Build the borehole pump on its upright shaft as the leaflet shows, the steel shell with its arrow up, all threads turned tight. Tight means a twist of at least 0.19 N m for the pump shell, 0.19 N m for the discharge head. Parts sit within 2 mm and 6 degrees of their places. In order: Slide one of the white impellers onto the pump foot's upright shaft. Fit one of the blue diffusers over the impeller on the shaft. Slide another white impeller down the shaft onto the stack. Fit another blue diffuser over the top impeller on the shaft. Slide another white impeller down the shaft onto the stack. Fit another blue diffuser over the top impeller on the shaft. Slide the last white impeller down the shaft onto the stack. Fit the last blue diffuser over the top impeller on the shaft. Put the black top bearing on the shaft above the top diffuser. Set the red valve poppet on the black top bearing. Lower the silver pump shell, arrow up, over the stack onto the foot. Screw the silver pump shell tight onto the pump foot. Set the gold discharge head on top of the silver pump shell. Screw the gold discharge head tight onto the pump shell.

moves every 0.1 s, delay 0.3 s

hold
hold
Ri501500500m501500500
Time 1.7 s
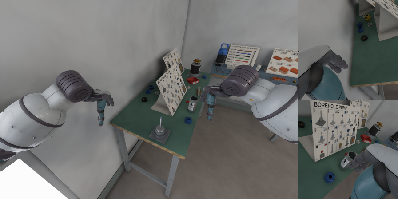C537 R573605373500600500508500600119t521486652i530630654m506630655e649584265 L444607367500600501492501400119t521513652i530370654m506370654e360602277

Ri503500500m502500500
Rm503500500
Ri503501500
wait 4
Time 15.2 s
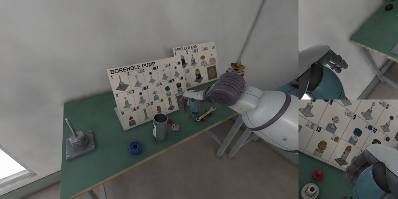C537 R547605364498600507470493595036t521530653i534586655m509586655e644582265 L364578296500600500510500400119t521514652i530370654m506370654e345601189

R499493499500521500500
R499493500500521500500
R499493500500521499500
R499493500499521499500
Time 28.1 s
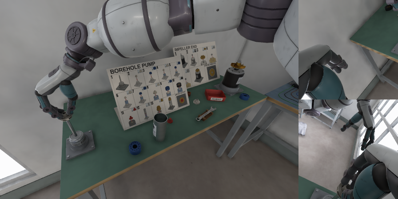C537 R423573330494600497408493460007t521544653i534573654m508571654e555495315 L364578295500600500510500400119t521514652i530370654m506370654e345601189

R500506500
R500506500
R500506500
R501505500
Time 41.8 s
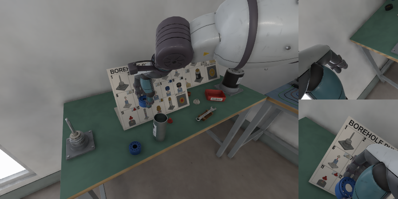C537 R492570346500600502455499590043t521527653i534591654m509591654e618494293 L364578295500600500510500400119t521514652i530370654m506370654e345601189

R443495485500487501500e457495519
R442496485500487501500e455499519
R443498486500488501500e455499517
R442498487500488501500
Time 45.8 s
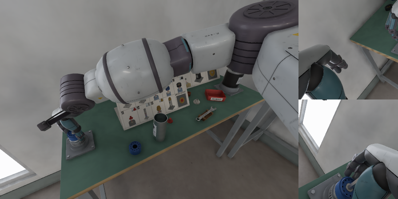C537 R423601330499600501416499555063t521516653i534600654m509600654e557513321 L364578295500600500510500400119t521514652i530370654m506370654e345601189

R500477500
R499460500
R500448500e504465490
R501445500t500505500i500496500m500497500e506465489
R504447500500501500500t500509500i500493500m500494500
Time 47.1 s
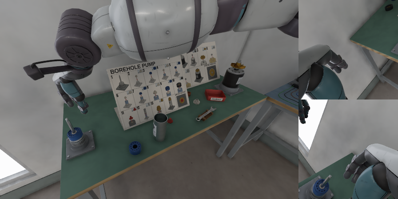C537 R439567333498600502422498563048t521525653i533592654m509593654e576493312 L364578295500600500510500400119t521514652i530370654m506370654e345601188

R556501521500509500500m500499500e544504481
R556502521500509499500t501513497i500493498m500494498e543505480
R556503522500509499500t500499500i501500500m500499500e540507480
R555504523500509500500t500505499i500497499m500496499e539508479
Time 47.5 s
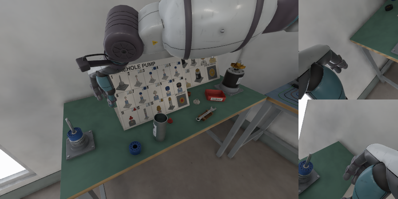C537 R463565341498600503431496572039t522528653i533587655m509588655e597493304 L364578295500600500510500400119t521514652i530370654m506370654e345601188

R554504524500509500500t499494502i500503501m500501501e537509479
R554505525501509500500i500502501e534510479
R554506526501509499500e532510479
R553507526501508500500t500499500e529510479
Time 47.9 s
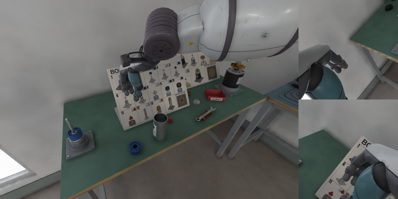C537 R488567351497600503441496581030t522533652i534583654m509585654e618497294 L364578295500600500510500400119t521514652i530370654m506370654e345601188

R552508527500508500500
R552509528500509500500
R552509529500509499500
R551511529501509499500e518512486
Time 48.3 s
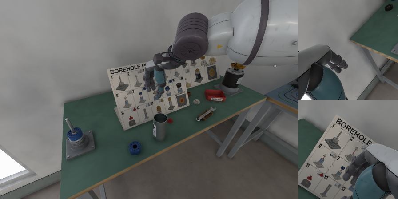C537 R510569362497600504451495587036t521530653i534586655m509586654e630502285 L364578295500600500510500400119t521514652i530370654m506370654e345601188

R550512530501509500500e515509487
R549513531501509500500
R549514532501509500500
R548516532501509500500
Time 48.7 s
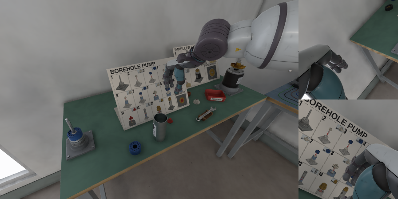C537 R531573373498600505463495593036t521530653i534586655m509586654e638507279 L364578295500600500510500400119t521514652i530370654m506370654e345601188

R547519532501509500500e506512497
R546521533501509499500e504511499
R543525533501509499500e502513502
R541530532501509500500e499515506
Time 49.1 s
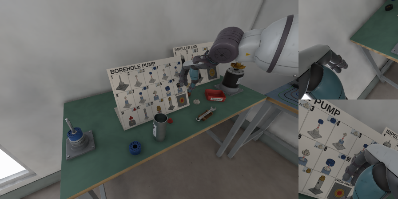C537 R548578384498600505473495596036t521530653i534586655m509586654e641511277 L364578295500600500510500400119t521514652i530370654m506370654e345601188

R536536529501509500500e498516507
R529543525502509499500e496520510
R519543517502508499500e496518509
R509537509
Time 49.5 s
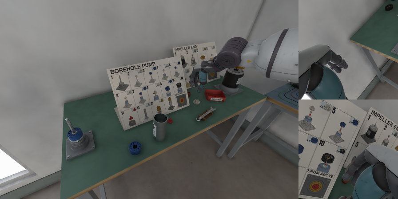C537 R566588398499600506485494599036t521530653i534586655m509586654e642516278 L364578295500600500510500400119t521514652i530370654m506370654e345601188

R501524503501502500500
R499511500
hold
hold
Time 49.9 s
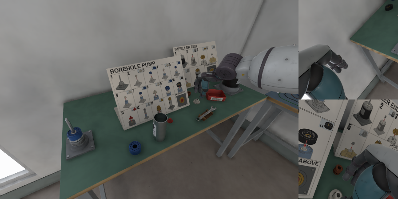C537 R575603405500600507495493600036t521530653i534586655m509586654e640523281 L364578295500600500510500400119t521514652i530370654m506370654e345601188

hold
R498508499
R498515499t500502500i500497500m500498500
R498520499t500506500i500494500m500495500
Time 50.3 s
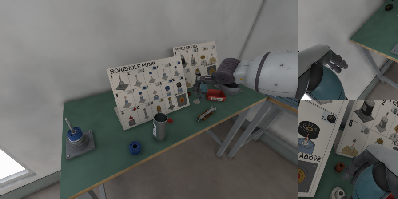C537 R575606405500600507496493600036t521530653i534586655m509586654e640524282 L364578295500600500510500400119t521514652i530370654m506370654e345601189

R500517500t500509500i500491500m500492500
R500511500t500511500i500489500m500490500
R500504500t500509500i500494500m500495500
Rt500504500i500495500m500495500
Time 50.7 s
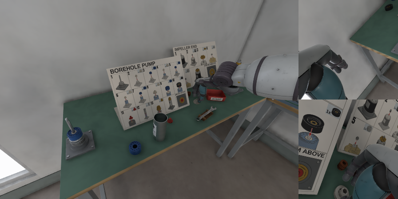C537 R574611405500600507496493600031t521532653i534583655m509584654e640526282 L364578295500600500510500400119t521514652i530370654m506370654e345601189

Rt500499500m500499500
Rt501505498i499494498m500496498
Rt501507498
Rt501509497i499494498m500496498
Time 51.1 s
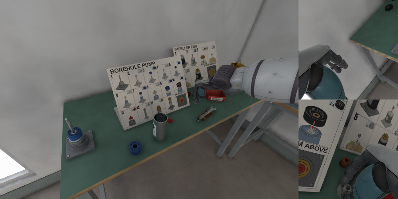C537 R574614405500600507496493600012t521542653i534574655m509575655e640528283 L364578295500600500510500400119t521514652i530370654m506370654e345601189

R500492499t501509498
R499478499499499500500m500496499
R493462495500496500500t501510497i499494498e502480493
R484453487500493500500t501511497i499493498m500495499e504477491
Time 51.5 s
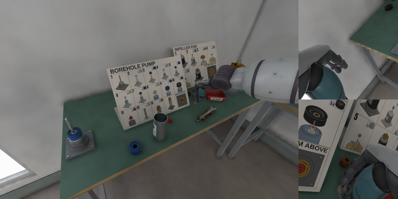C537 R574614405500600507496493600009t521543653i534572654m509573653e640528283 L364578295500600500510500400119t521514652i530370654m506370654e345601189

R475454478500492500500t501512496i498493498m500494498e505477489
R468460473499492500500i498492498
R463466471499491500500i498493498
R459471469499491500500t501510497i499494498m499495498
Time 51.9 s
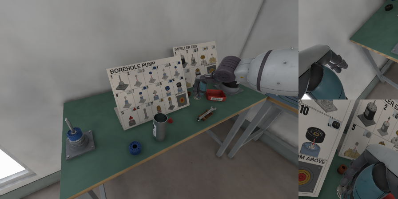C537 R572601402500600507491493599008t521544653i534571654m509573654e641522280 L364578295500600500510500400119t521514652i530370654m506370654e345601188

R457475468499491500500t501509497i499495498m499496498
R454476468499491501500t501508498i499496498m500497499e495485501
R453480468499491501500t501507498e492484504
R452481469500492500500i499496499
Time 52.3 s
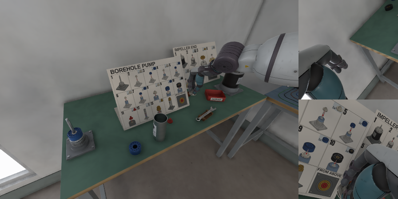C537 R558587391499600507479493598007t521544653i534570655m509572654e642516277 L364578295500600500510500400119t521514652i530370654m506370654e345601188

R452484470500492500500t501508498
R451484471499491500500
R451485471499491501500e484487512
R449486471499491501500t501507498e482484513
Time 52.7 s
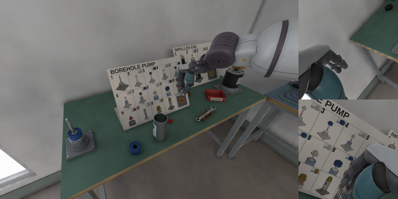C537 R539579378498600507468493594008t521543653i534571654m509572654e640510278 L364578295500600500510500400119t521514652i530370654m506370654e345601189

R449487472499491500500e478485516
R448487473500491500500t501506499i499496499e475486518
R448489474500492500500e475487518
R448490474500492501500i499497499e472489519
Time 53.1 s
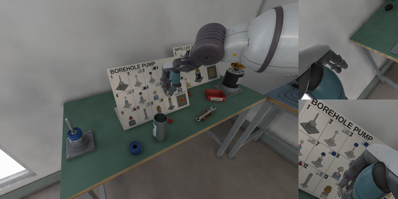C537 R519572366497600507457493590008t521543653i534571655m509572654e633504283 L364578295500600500510500400119t521514652i530370654m506370654e345601188

R448491475499491501500t501505499m500498499e468489520
R447491476499491501500t500504499i500498499m500499499e466488520
R446491477500491500500t500503499e463487520
R446493477500492500500t500502499i500499499m500499500e461489520
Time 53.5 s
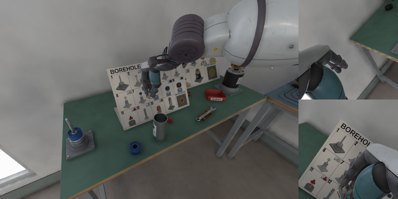C537 R498568356496600506446493584008t521543653i534571655m509572654e623499291 L364578295500600500510500400119t521514652i530370654m506370654e345601189

R445494478500492501500e460493520
R445494480500491501500t501504499i499498500e458494519
R445496481500491501500t501507498i499496499m499497498e456494518
R444496482500491501500t501509498m499496498
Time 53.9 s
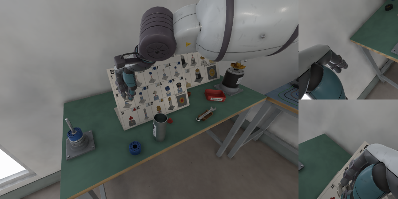C537 R473564345496600505436493576009t521542653i534571655m509573654e604493301 L364578295500600500510500400119t521514652i530370654m506370654e345601189

R443499482500492501500t501508498
R443501483500492500500m500497499e451500516
R444505485500491500500t500507498e450502514
R445510486500491501500t500506498e451506513
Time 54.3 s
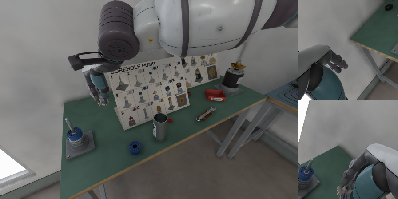C537 R453563338495600505428493569008t521543653i534571655m509572654e590491306 L364578295500600500510500400119t521514652i530370654m506370654e345601189

R456517490500493501500
R473521494500495501500m500497499
R489518499
R498510500t501507498
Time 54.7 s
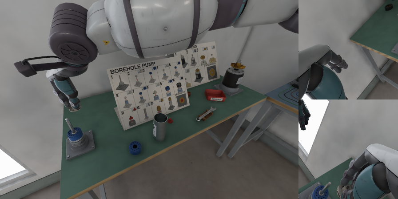C537 R431565331495600504420494560008t521543653i534571655m509572654e570492313 L364578295500600500510500400119t521514652i530370654m506370654e345601189

hold
hold
hold
hold
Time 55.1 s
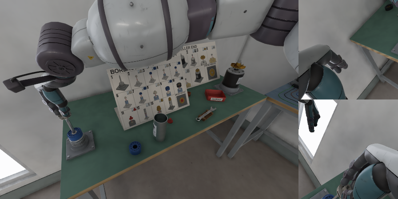C537 R423571330494600503417494556008t521543653i534571655m509572654e563496315 L364578295500600500510500400119t521514652i530370654m506370654e345601188

R500502500500499500500
R500504499
R500505499500499500500
R499505499
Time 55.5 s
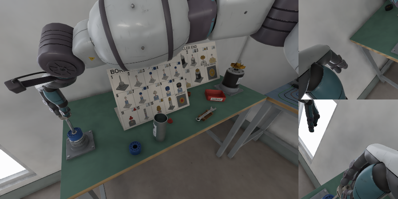C537 R423571330494600503417493556008t521543653i534571655m509572654e563496315 L364578295500600500510500400119t521514652i530370654m506370654e345601188

R500505499
R500505499
R500505500
R500505500
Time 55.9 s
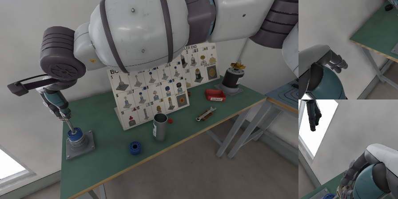C537 R423573330494600503417493555008t521543653i534571655m509572654e563498316 L364578295500600500510500400119t521514652i530370654m506370654e345601188

R500506500
R500505500
R500505500
R500505500
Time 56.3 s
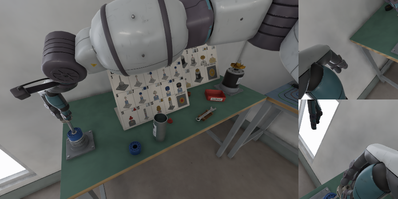C537 R423575329494600503417493555008t521543653i534571655m509572654e563499316 L364578295500600500510500400119t521514652i530370654m506370654e345601188

R500505500
R500505500
R500505500
R500505500
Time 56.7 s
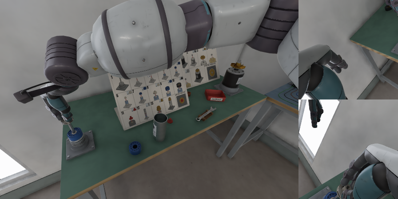C537 R423577329494600503417493555008t521543653i534571655m509572654e562500317 L364578295500600500510500400119t521514652i530370654m506370654e345601188

R500504500
R500502500
hold
hold
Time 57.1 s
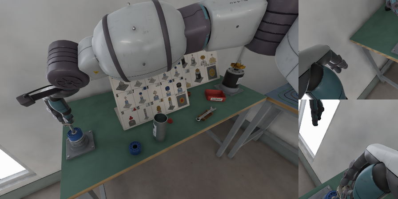C537 R423579329494600503417493555008t521543653i534571655m509572654e562501317 L364578295500600500510500400119t521514652i530370654m506370654e345601188

R500509500e498503501
R500519500e497509503
R500526500e496513504
R499526500
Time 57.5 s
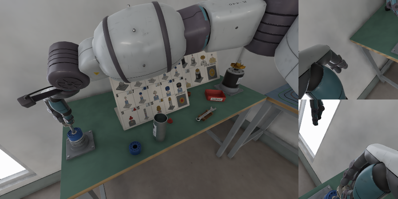C537 R423580329494600503417493555008t521543653i534571655m509572654e562502317 L364578295500600500510500400119t521514652i530370654m506370654e345601188

R500523500
R500519500t500505499i499497499
R500512500t500502500i500499500m500499500
Rt500499500i500501500m500501500
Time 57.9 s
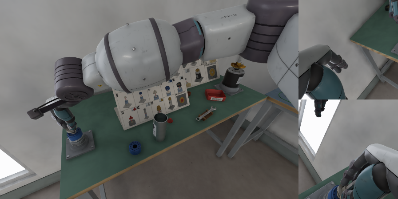C537 R423589329494600503417493555008t521543653i534571655m509572654e561505318 L364578295500600500510500400119t521514652i530370654m506370654e345601189

hold
Rt500499500i500501500m500501500
Rt500499500i500501500m500502500
Rt500497500i500504500m500504500
Rt500492500i500511500m500508500
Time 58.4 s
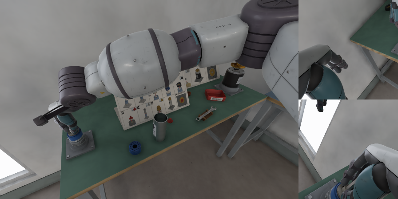C537 R423593329494600503417493555011t521542653i534572655m509573654e561509320 L364578295500600500510500400119t521514652i530370654m506370654e345601189

Rt500487500i501516500m500510500
Rt501487500i499512500
Rt500495500i499504500
R500495500t500501500
R500482500i500498500
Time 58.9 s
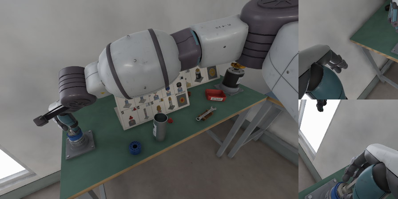C537 R423593329494600503417493555035t521530653i535586655m509584654e561509319 L364578295500600500510500400119t521514652i530370654m506370654e345601189

R500466501
R500453500e503471491
R503450500500501500500e507467489
R513454500500504500500
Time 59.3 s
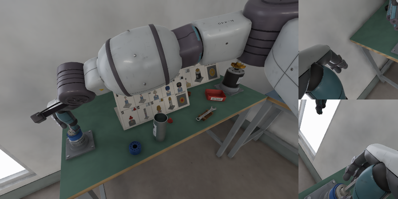C537 R423587329494600503417493555034t521531653i534585655m509585654e562505318 L364578295500600500510500400119t521514652i530370654m506370654e345601188

R527465502500506499500
R541476503499507499500
R551485504499508499500e545486485
R556491504499509499500
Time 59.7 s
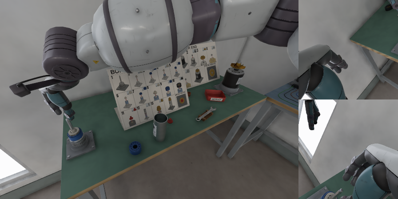C537 R426571330494600504419493558034t521531653i534585655m509585654e565496315 L364578295500600500510500400119t521514652i530370654m506370654e345601189

R557494504499509499500
R557498503499509499500
R557500504499508498500e548497479
R557501504499508498500e546497477
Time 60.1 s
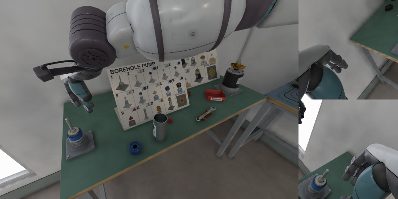C537 R449564331495600504427494568034t521531653i534585655m509585654e586491308 L364578295500600500510500400119t521514652i530370654m506370654e345601188

R556500504499509498500e546500476
R557502503499509499500e545503474
R557503504499509499500
R557503504499509499500
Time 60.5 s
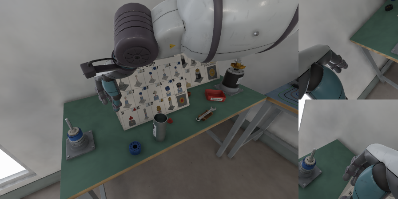C537 R469564333496600503434495575034t521531653i534585655m509585654e601490301 L364578295500600500510500400119t521514652i530370654m506370654e345601188

R556504504498509498500e541508471
R556504504498508498500e540508468
R555504504499508498500e542521470
R556505504499509499500e542530470
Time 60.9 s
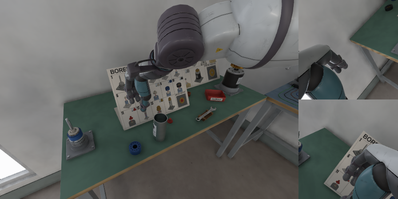C537 R495565334497600503445496584034t521531653i534585655m509585654e625494287 L364578295500600500510500400119t521514652i530370654m506370654e345601188

R557505504499509499500e538525467
R557504505499509499500e533517464
R552504503499508499500e529515465
R542503502499506499500e522512471
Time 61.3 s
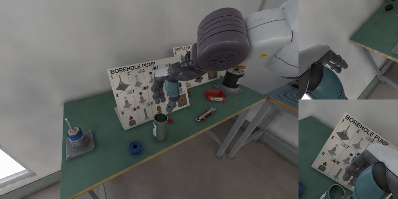C537 R518567336498600501456498590034t521531653i534585655m509585654e641503273 L364578295500600500510500400119t521514652i530370654m506370654e345601188

R530503502499504499500e514508480
R515502502
R504501501500501499500
R499500500
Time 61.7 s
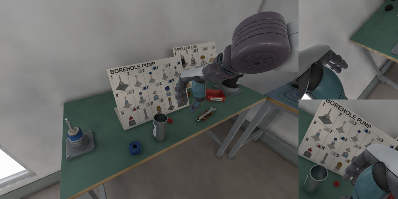C537 R535568337499600500463499593034t521531653i534585655m509585654e650508263 L364578295500600500510500400119t521514652i530370654m506370654e345601189

hold
hold
hold
hold
